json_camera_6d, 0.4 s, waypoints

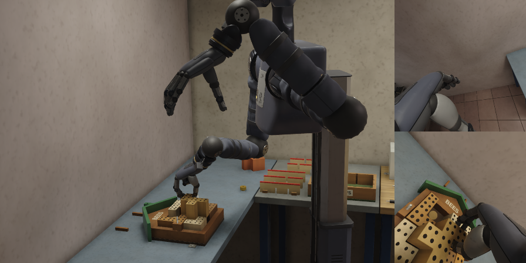R -33 230 1860, 10 91 41, -95 -4 32, 25, tips 14 26 124, 24 66 125, 6 66 125, -10 43 56, -22 41 51. L -1 -54 1166, 4 97 24, 100 -5 5, 96, tips 15 12 123, 21 -106 124, 4 -106 125, -13 -107 122, -28 -104 102. Base. Camera 797, -4 -97 -24
{"right": {"position": [-0.033, 0.230, 1.860], "rotation": [-0.311, 0.416, -0.855, -0.945, -0.044, 0.323], "gripper": 0.025, "thumb": [0.014, 0.026, 0.124], "index": [0.024, 0.066, 0.125], "middle": [0.006, 0.066, 0.125], "ring": [-0.010, 0.043, 0.056], "little": [-0.022, 0.041, 0.051]}, "left": {"position": [-0.001, -0.054, 1.166], "rotation": [-0.057, -0.240, 0.969, 0.998, -0.052, 0.045], "gripper": 0.096, "thumb": [0.015, 0.012, 0.123], "index": [0.021, -0.106, 0.124], "middle": [0.004, -0.106, 0.125], "ring": [-0.013, -0.107, 0.122], "little": [-0.028, -0.104, 0.102]}, "base": [0.000, 0.000, 0.000]}

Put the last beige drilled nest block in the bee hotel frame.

{"right": {"position": [-0.033, 0.239, 1.861], "rotation": [-0.312, 0.413, -0.856, -0.945, -0.044, 0.323], "gripper": 0.010, "thumb": [0.018, 0.050, 0.117], "index": [0.022, 0.054, 0.122], "middle": [0.006, 0.056, 0.121], "ring": [-0.010, 0.042, 0.056], "little": [-0.021, 0.041, 0.051]}, "left": {"position": [-0.001, -0.054, 1.166], "rotation": [-0.057, -0.239, 0.969, 0.998, -0.052, 0.045], "gripper": 0.096, "thumb": [0.015, 0.012, 0.123], "index": [0.021, -0.106, 0.124], "middle": [0.004, -0.106, 0.125], "ring": [-0.013, -0.107, 0.122], "little": [-0.028, -0.104, 0.102]}, "base": [0.000, 0.000, 0.000]}
